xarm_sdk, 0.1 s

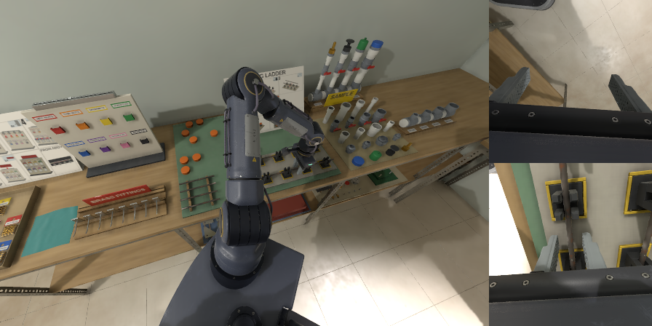R -30 -593 48, 0 0 -100, 65 -76 0, 32. L 315 363 263, 0 0 -100, 0 100 0, 110. Base. Head -66 54. Camera 1 -67 745, 24 -53 -81, -91 -41 0
right.set_servo_cartesian([-30.1, -593.4, 47.9, -179.8, -0.1, 40.7])
right.set_gripper_position(247)
left.set_servo_cartesian([315.1, 362.8, 263.3, -180.0, -0.1, 180.0])
left.set_gripper_position(850)
base.move(0.0, 0.0, 0.0)
head.move(-65.8, 54.4)

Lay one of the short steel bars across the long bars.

right.set_servo_cartesian([-27.4, -592.0, 55.2, -179.8, -0.1, 40.6])
left.set_servo_cartesian([315.1, 362.9, 263.3, -180.0, -0.1, 180.0])
base.move(0.0, 0.1, 0.0)
